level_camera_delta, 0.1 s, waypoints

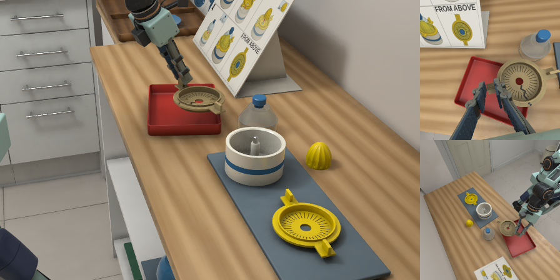R -58 557 1243, 38 89 26, 58 0 -82, 21. Camera 1526, 1 51 86, 100 -2 0

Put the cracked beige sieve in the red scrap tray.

R464520548500491500479
